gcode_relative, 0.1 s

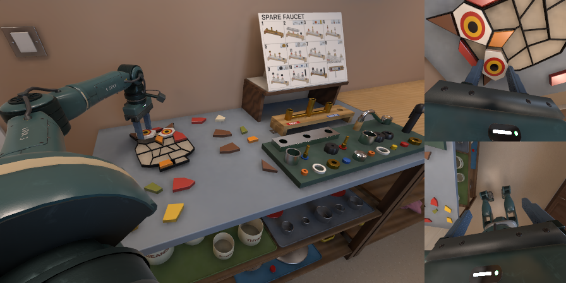R 350 -46 352, 0 0 -100, 0 -100 0, 110. L 356 684 51, 1 -1 -100, -84 -54 -1, 51. Base. Head 45 34. Camera 92 63 435, 58 58 -57, 71 -71 0

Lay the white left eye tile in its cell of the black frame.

T2 G91 G1 X0.0 Y-0.4 Z-0.1 A0.0 B0.0 C0.3 S45.7
